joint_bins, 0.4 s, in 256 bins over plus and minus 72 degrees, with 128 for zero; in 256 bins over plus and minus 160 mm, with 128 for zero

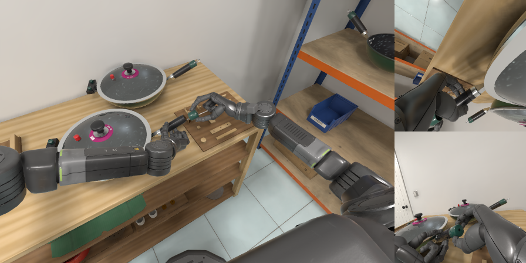R joints 16 45 -21 89 126 -34 -30, 510 -209 157, 16 87 -47, 89 7 44, 23, tips 15 26 124, 24 65 126, 7 64 125, -10 43 56, -22 42 51. L joints 75 6 -112 90 11 -52 -52, 523 -112 106, 98 -20 -5, 14 45 88, 24, tips 15 -27 124, 24 -66 125, 6 -65 125, -10 -43 55, -22 -42 51. Torso joints 385. Base. Head -22 50. Camera 64 -32 633, 60 -24 -77, -38 -93 0

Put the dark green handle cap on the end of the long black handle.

129 127 127 128 127 129 128 23 128 128 128 128 128 128 128 128 128 128 128 128 128 128 128 128 130 127 130 123 131 128 24 128 128 128 128 128 128 128 128 128 128 128 128 128 128 128 128 128 128 128 128 128
